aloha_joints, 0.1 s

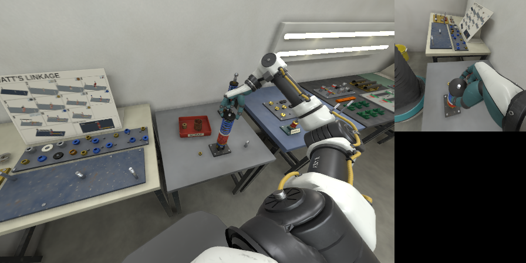R joints 27 76 94 118 -94 -23, 401 -422 262, -30 30 -91, 71 70 0, 34, tips 14 13 125, 15 78 125, 6 45 62, -10 42 56, -22 42 51. Torso joints 278. Base. Head -32 43. Camera 105 -50 636, 56 -39 -74, -53 -85 4
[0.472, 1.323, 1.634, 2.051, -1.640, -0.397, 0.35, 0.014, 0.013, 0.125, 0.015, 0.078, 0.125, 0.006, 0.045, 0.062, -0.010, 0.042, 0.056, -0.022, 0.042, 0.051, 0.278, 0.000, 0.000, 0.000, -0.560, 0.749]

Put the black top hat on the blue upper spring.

[0.457, 1.322, 1.636, 2.048, -1.627, -0.406, 0.19, 0.016, 0.026, 0.123, 0.016, 0.065, 0.124, 0.006, 0.045, 0.062, -0.011, 0.042, 0.057, -0.022, 0.042, 0.051, 0.278, 0.000, 0.000, 0.000, -0.558, 0.749]
